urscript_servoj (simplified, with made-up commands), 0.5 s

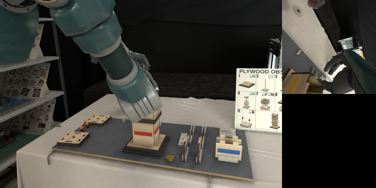R joints 34 10 -37 97 -19 -98 21, 595 -110 280, 4 -49 -87, 100 -6 8, 20, tips 15 29 125, 24 65 125, 7 64 125, -10 41 64, -21 39 59. Torso joints 810. Base. Camera -259 -408 498, 90 33 -29, 33 -94 -5
servoj([0.5893, 0.1661, -0.6413, 1.6878, -0.3307, -1.7183, 0.3744])
rq_move(201)
set_thumb([0.015, 0.029, 0.125])
set_index([0.024, 0.065, 0.125])
set_middle([0.007, 0.064, 0.125])
set_ring([-0.010, 0.041, 0.064])
set_little([-0.021, 0.039, 0.059])
set_torso([0.810])
set_base([0.000, 0.000, 0.0000])

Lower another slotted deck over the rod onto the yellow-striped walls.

servoj([0.5914, 0.1641, -0.6421, 1.6820, -0.3310, -1.7164, 0.3751])
set_thumb([0.014, 0.029, 0.125])
set_index([0.023, 0.066, 0.126])
set_middle([0.007, 0.065, 0.125])
set_ring([-0.010, 0.040, 0.065])
set_base([0.072, 0.071, -0.0002])
